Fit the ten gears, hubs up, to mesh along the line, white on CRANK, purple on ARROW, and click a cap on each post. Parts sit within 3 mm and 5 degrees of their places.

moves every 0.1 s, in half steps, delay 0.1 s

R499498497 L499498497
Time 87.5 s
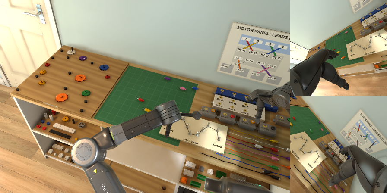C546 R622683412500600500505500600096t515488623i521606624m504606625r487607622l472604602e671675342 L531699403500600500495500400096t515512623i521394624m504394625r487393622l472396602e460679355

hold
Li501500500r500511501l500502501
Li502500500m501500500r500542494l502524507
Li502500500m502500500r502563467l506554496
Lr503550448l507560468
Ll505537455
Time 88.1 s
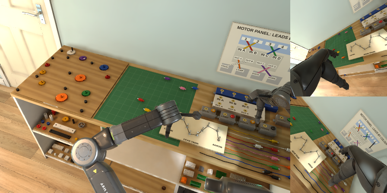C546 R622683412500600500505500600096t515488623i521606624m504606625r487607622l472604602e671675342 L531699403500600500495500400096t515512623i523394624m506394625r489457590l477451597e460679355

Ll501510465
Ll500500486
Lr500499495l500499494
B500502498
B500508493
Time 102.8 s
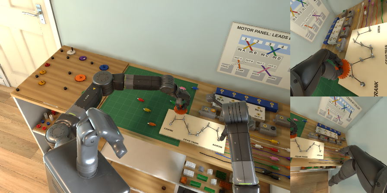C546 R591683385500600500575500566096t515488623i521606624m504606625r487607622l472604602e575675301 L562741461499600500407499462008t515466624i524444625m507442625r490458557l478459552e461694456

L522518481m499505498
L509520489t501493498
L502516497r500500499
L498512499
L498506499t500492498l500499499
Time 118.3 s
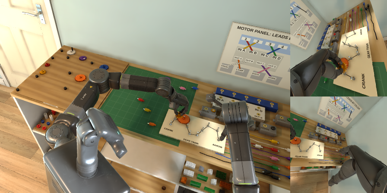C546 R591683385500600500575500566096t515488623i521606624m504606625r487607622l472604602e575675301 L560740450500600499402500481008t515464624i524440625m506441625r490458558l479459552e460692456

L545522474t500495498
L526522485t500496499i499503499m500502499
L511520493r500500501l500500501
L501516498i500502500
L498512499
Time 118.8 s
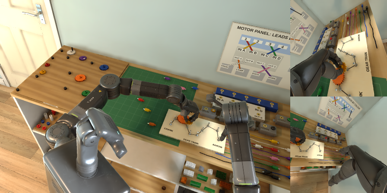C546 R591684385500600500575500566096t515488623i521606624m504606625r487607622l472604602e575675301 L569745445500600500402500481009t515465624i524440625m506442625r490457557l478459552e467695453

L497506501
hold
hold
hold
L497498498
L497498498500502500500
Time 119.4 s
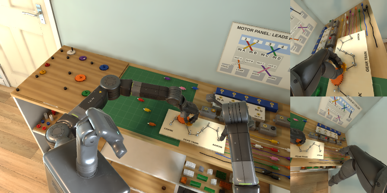C546 R591683385500600500575500566096t515488623i521606624m504606625r487607622l472604602e575675301 L569747446500600500402500481009t515465624i524440625m506441625r490457558l478459552e467696453

L496498500500510500500
L496500500500518500500
L494502501500518500500
L497504501500512500500
L497504501
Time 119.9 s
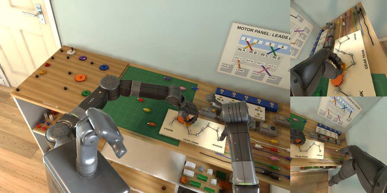C546 R591683385500600500575500566096t515488623i521606624m504606625r487607622l472604602e575675301 L569748446500600500400500491009t515465624i524440625m506441625r490457558l478459552e466698453

L498508499
L496514500
L497518501
L497520501
L498520499
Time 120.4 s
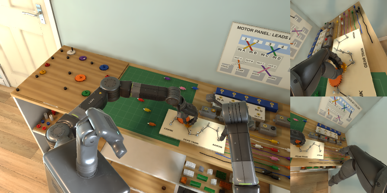C546 R591683385500600500575500566096t515488623i521606624m504606625r487607622l472604602e575675301 L569752446500600500400500492009t515465624i524440625m506441625r490457558l478459552e466700453

L498516499e503502499
L498508499e503500499
L497502501
hold
hold
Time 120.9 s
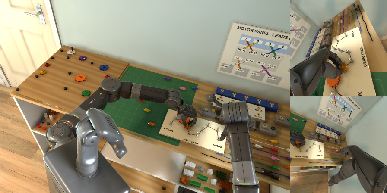C546 R591683385500600500575500566096t515488623i521606624m504606625r487607622l472604602e575675301 L569754446500600500400500492009t515465624i524440625m506441625r490457558l478459552e466700453

hold
L498498499
hold
L496498500
hold
hold
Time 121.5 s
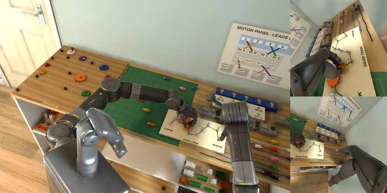C546 R591683385500600500575500566096t515488623i521606624m504606625r487607622l472604602e575675301 L568754446500600500400500492009t515465624i524440625m506441625r490457558l478459552e466700453

hold
L496502500t501498500i499502500m500501500
L496506500t500501500i500501500m500501500
L497506501i500499500m500499500
Lt500502500i500498500m500498500
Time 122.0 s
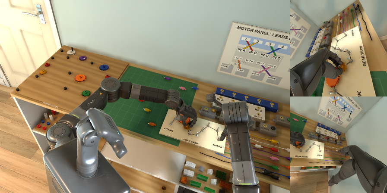C546 R591683385500600500575500566096t515488623i521606624m504606625r487607622l472604602e575675301 L568755446500600500400500492010t515466624i524440626m506441626r490457558l478459552e466701454

L496494500t500502500i500497500m500497500
L496482500t500503500i500497500m500497500
L498462499t500509500i500491500m500492500r500501503l500500502
L493442503t500512500i500490500m500490500r500502504l500500503
L470430517500494500500r500500504l501502505
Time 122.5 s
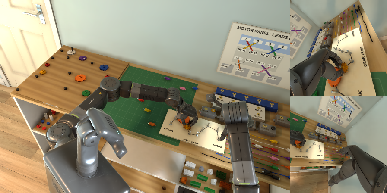C546 R591684385500600500575500566096t515488623i521606624m504606625r487607622l472604602e575675301 L568750446500600500400500492028t515474624i524430626m506432626r490459560l478459554e466699454

L444428536500486500500i500497500r500499503l500501503e449458525
L418450552500478500500r500500502e424466535
L401474563500474500500r500500502l500500502e408480537
L395494566500472500500e400492534
L393496568500470500500r500501502
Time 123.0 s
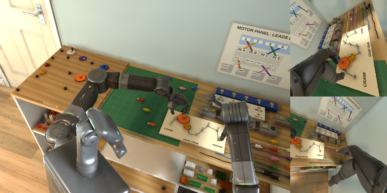C546 R591683385500600500575500566096t515488623i521606624m504606625r487607622l472604602e575675301 L549739458501600500403501474036t514479624i524427626m506428626r490458564l478460559e446692461

L393500565499470502500l501501501
L391500564499468502500
L391498561500466500500e406500510
L390498558500464500500e408498503
L388498557499462502500e407500498
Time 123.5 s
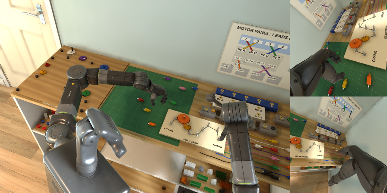C546 R591683385500600500575500566096t515488623i521606624m504606625r487607622l472604602e575675301 L523740473501600500414501449036t514479624i524427626m506428626r490459566l479461560e422692465

L388498554499462502500
L389496553502462501500
L386498549502462501500
L386498546500462500500
L385498543499462502500
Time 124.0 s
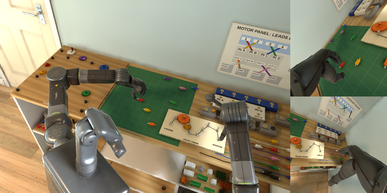C546 R591683385500600500575500566096t515488623i521606624m504606625r487607622l472604602e575675301 L495740486501600500435501424036t515479624i524427626m506428626r490459566l479461560e399695461

L384498541499462502500
L384498538501464503500
L380498536500464500500
L382498534500466500500
L380496533500466500500
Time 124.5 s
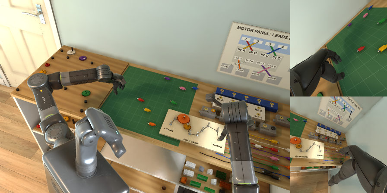C546 R591683385500600500575500566096t515488623i521606624m504606625r487607622l472604602e575675301 L466740496501600500462500408036t515479624i524427626m506428626r490459566l479461560e379699452

L382496530501468503500
L381498527501470503500
L381498524499472502500e441522451
L381502524500476500500e443528448
L385508522500478500500e449526449
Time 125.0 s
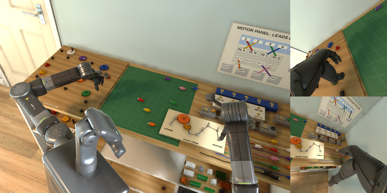C546 R591684385500600500575500566096t515488623i521606624m504606625r487607622l472604602e575676301 L436740503500600500486500401036t515479624i524427626m506428626r490459566l479461560e364704440

L406520518502486501500e458520454
L429532512e468514461
L456540506
L476540501500500500500
L488534500
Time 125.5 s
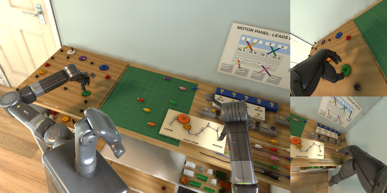C546 R591683385500600500575500566096t515488623i521606624m504606625r487607622l472604602e575675301 L420748506500600500492500400036t515479624i524427626m506428626r490459566l479461560e357707431

L496524500
L498514499
L501510498
hold
hold
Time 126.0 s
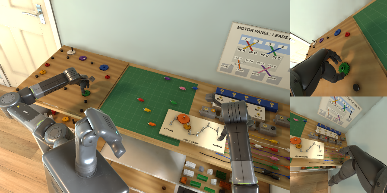C546 R591683385500600500575500566096t515488623i521606624m504606625r487607622l472604602e575675301 L420753506500600500492500400036t515479624i524427626m506428626r490459566l479461560e356707431

hold
hold
hold
L502496497
L502494497
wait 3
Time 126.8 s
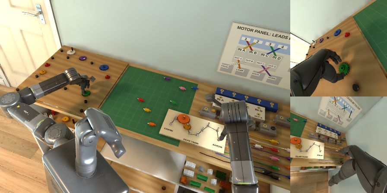C546 R591683385500600500575500566096t515488623i521606624m504606625r487607622l472604602e575675301 L420752506500600500492500400036t515479624i524427626m506428626r490459566l479461560e357707431

L499510497t500497500i499504500m500504500
L499520497t500491500i499510500m500509500
L498524499t500488500i500514500m500513500
L498516499t500488500i500512499m500512499
L499508497t500493500i500507499m500506499
Lt501501500i500501500m500501500
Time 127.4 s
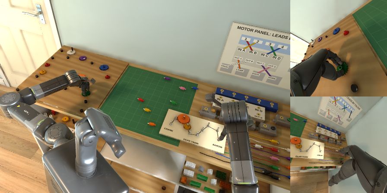C546 R591683385500600500575500566096t515488623i521606624m504606625r487607622l472604602e575675301 L420757506501600500492500400010t514467625i524442626m506441626r490459566l479461560e356707431

Lt501498499i499502499m500502499l500500499
Lt501494497i499505498m500505497r500500497l500500497
Lm500504498l501500497
Lt501493498m500504499r500500497
Lr500500497l501499497
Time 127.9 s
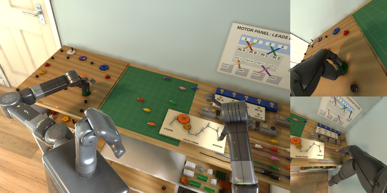C546 R591683385500600500575500566096t515488623i521606624m504606625r487607622l472604602e575675301 L420757506501600500492500400009t515467623i524443625m506442625r490460563l479461557e356707431

hold
Lt500493498r500500497l500500498
L499494497r500500497l500500498
L499482497
L507456497500502500500
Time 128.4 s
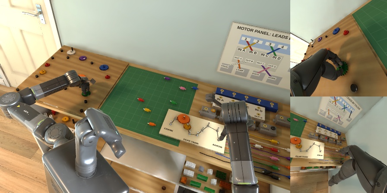C546 R591683385500600500575500566096t515488623i521606624m504606625r487607622l472604602e575675301 L420756506500600500492500400008t515467624i524443625m506443625r491460558l479460553e356707430

L518428495500506500500r499499498l500499499e509504513
L545416488500510500500
L574426483502514501500
L600452476502516501500r500499499l500499499
L616476474500518500500
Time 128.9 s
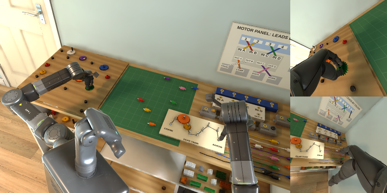C546 R591683385500600500575500566096t515488623i521606624m504606625r487607622l472604602e575675301 L433740503500600501483501401008t515467624i524443625m506443625r490459557l478459552e362705438

L620492471500520500500
L621498470500522500500
L620498467500524500500
L618496466500524500500
L618496463500524500500
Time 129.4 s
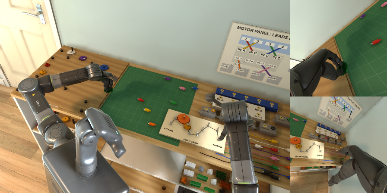C546 R591683385500600500575500566096t515488623i521606624m504606625r487607622l472604602e575675301 L462740497500600500466500406008t515467624i524443625m506443625r490458556l478458551e378699451

L617496460500524500500e580474546
L615498457499524497500
L616496455501524498500
L614498451500526500500
L613496448500526500500
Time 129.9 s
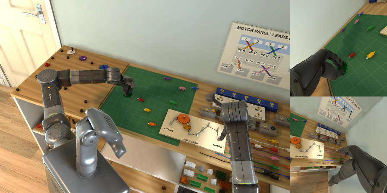C546 R591683385500600500575500566096t515488623i521606624m504606625r487607622l472604602e575675301 L491740487500600500447500415008t515467624i524443625m506443625r490458556l478458551e398694461

L610496446501526498500e591486520
L609496443501526498500e590484514
L608498438501526498500e593484509
L607496435500524500500
L605498431500524500500
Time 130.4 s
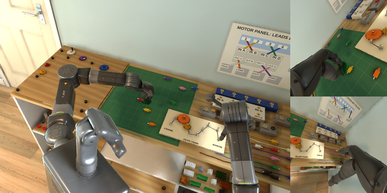C546 R591683385500600500575500566096t515488623i521606624m504606625r487607622l472604602e575675301 L518740473500600500430500429008t515467624i524443625m506443625r490458556l478458551e421691465

L602496432498522499500
L599498430499522497500e596494487
L598496427501522498500e597492481
L595496425501520498500m500504498r500499499e596494475
L596498423500518500500e597498469
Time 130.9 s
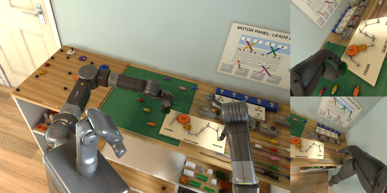C546 R591683385500600500575500566096t515488623i521606624m504606625r487607622l472604602e575675301 L543740456500600500418500443008t515467624i524443625m506443625r490458556l478458551e445689461

L594498422500518500500e596500464
L592498421501516498500e595504458
L584500427499512497500t500496499i500502500m500503499r500500501e587506456
L570506438l500500501e574506457
L550514454r500500502
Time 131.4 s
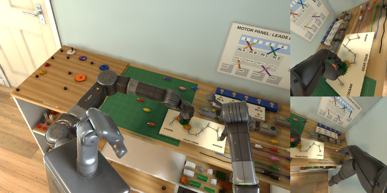C546 R591683385500600500575500566096t515488623i521606624m504606625r487607622l472604602e575675301 L565740439500600500412500453009t515467624i524443625m507443625r490457556l478458551e467690452

L535524468l501501501
L521522482
L508522491
L502518497
L498514499
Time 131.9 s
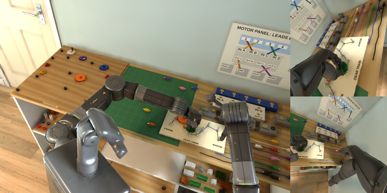C546 R591683385500600500575500566096t515488623i521606624m504606625r487607622l472604602e575675301 L571746434500600500412500453009t515467624i524443625m507443625r490457558l479459552e473693448

L497506501
L497500501
hold
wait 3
L494498501
L493498503
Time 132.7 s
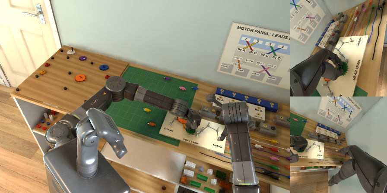C546 R591683385500600500575500566096t515488623i521606624m504606625r487607622l472604602e575675301 L571747434500600500412500453009t515467624i524443625m507443625r490457558l479459552e473694448

hold
hold
hold
L500498500
L501500498500498500500
L501500498
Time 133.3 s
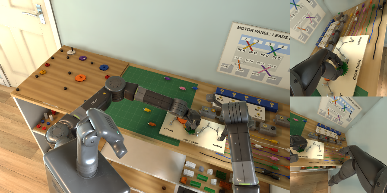C546 R591683385500600500575500566096t515488623i521606624m504606625r487607622l472604602e575675301 L571747434500600500412500452009t515467624i524443625m507443625r490457558l479459552e473694448

L500500500
L499504502
L497508501
L496514500
L496518500
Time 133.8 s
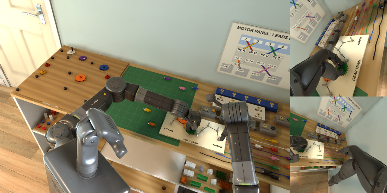C546 R591683385500600500575500566096t515488623i521606624m504606625r487607622l472604602e575675301 L571749434500600500412500452009t515467624i524443625m507443625r490457558l479459552e474695448

L497520501500498500500
L497520501
L498514499
L498510499
hold
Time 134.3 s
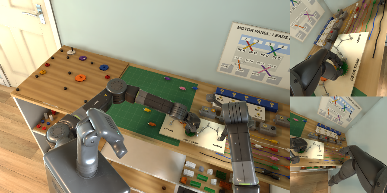C546 R591683385500600500575500566096t515488623i521606624m504606625r487607622l472604602e575675301 L571754434500600500413500451009t515467624i524443625m507443625r490457558l479459552e474697448

hold
L497498501
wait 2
L496502500t500498500i500501500m500502499
L496506500t499500500i500501500m500501500
L497506501t500501500i500499500m500499500
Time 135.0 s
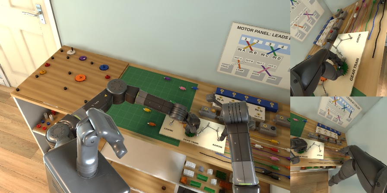C546 R591683385500600500575500566096t515488623i521606624m504606625r487607622l472604602e575675301 L571755434500600500413500451010t514468624i524443626m507442625r490457558l479459552e474698448

L497500501t500502500i500498500m500498500
L497492501t500502500i500497500m500497500e502492497
L497482501t500503500i500496500m500497500
L498460499t500508500i500488500m500490500r500501502l500501502
L493442503t501510500i500487500m500488500r500502504l500501503
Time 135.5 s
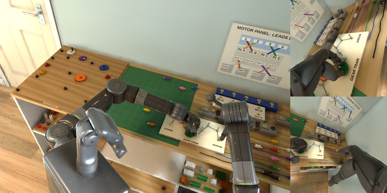C546 R591683385500600500575500566096t515488623i521606624m504606625r487607622l472604602e575675301 L571752434500600500413500451020t514472624i524437625m507437625r490458558l479460553e474696448

L473428523500496500500t501507500r500500504
L447430547500492500500r500500504e449464532
L424450568500488500500l500500502e427470544
L409476580500486500500e415486548
L406494585500484500500i499500500r500500502e410498545
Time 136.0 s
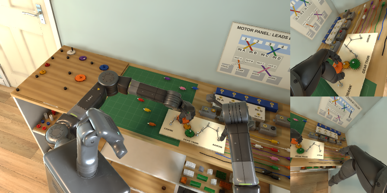C546 R591683385500600500575500566096t515488623i521606624m504606625r487607622l472604602e575675301 L558740446500600500417500445037t515479624i524427625m507427625r490459564l478460557e461689455

L406496585500484500500l500500502e409500539
L406498585500482500500r500501501e410504533
L404500584499482502500r500501501e409506528
L406498585499480502500l501500501e413504521
L404498584500480500500e412502516
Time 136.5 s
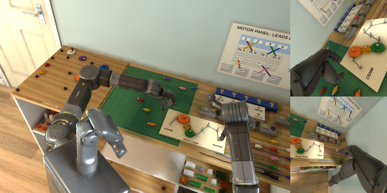C546 R591683385500600500575500566096t515488623i521606624m504606625r487607622l472604602e575675301 L535740467500600500426500433037t515479624i523427625m507427625r490460566l478460559e438690463

L407498583500480500500
L407496583502480501500
L407498583502478501500
L406498585500478500500
L406498585500478500500e429508496
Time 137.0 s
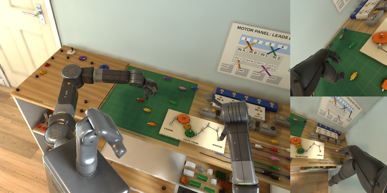C546 R591683385500600500575500566096t515488623i521606624m504606625r487607622l472604602e575675301 L512740487501600500439500421037t515479624i523427625m507427625r490460566l479460559e417692465

L406498585500478500500e436502493
L407498583502478501500
L407498583500478500500
L406496585500480500500
L406496585500480500500
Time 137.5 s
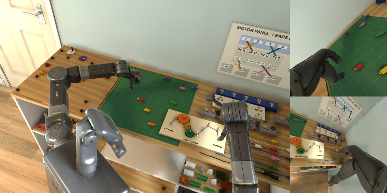C546 R591683385500600500575500566096t515488623i521606624m504606625r487607622l472604602e575675301 L489740509501600500454500411037t515479624i523427625m507427625r490460566l479460559e402694462

L405498582501482503500
L407498581502482501500
L408498582500482500500e473500490
L407498583500484500500
L408498582502486501500
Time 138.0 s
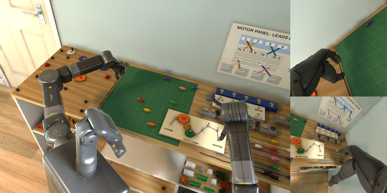C546 R591683385500600500575500566096t515488623i521606624m504606625r487607622l472604602e575675301 L466740529500600499468499405037t515479624i523427625m507427625r490460566l479460559e394696460

L412506579502488501500
L428520566502492501500
L443534549
L466540528
L479538515501498498500
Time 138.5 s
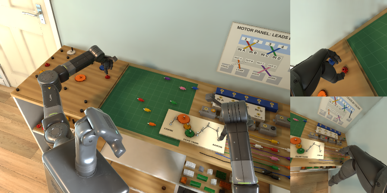C546 R591683386500600500575500566096t515488623i521606624m504606625r487607622l472604602e575675301 L449746544500600500474500404037t515479624i523427625m507427625r490460566l479460559e393698459

L492532505
L497524501
L501516498502500501500
L500510496
L500504496
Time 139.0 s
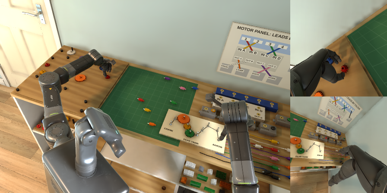C546 R591683385500600500575500566096t515488623i521606624m504606625r487607622l472604602e575675301 L448753545500600500474500403037t515479624i523427625m507427625r490460566l479460559e393700459

hold
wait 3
L502496497
L503494495
hold
hold
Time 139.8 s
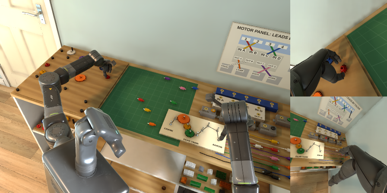C546 R591683385500600500575500566096t515488623i521606624m504606625r487607622l472604602e575675301 L449753545500600500474500403037t515479624i523427625m507427625r490460566l479460559e393700459

hold
L498508499t500498500i500502500m500503500
L498518499t500493500i500508500m500508500
L499522497t500489500i500512500m500512500
L501516498t500489500i500513500m500513500
Lt500490500i500506500m500506500
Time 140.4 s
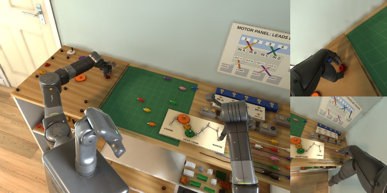C546 R591683385500600500575500566096t515488623i521606624m504606625r487607622l472604602e575675301 L449756545500600500475500403019t515471624i523437626m507437626r490460566l479460559e393701460

Lt500497500i500505500m500504500
Lt500499499i500503499m500501499
L499502497t501495497i499505498m499503498r500500498l500500498
Lt501493498r500500497
Lt501492498l500500497
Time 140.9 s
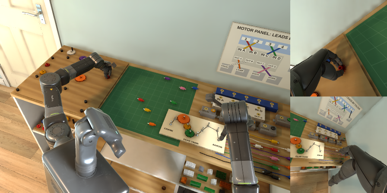C546 R591683385500600500575500566096t515488623i521606624m504606625r487607622l472604602e575675301 L449757545500600500474500403012t515470624i524442625m506443624r490460565l479460558e393701460

Lr500500497
Lr500500497l501499498
Ll501499498
L498492496r499500497l500499498
L498478496
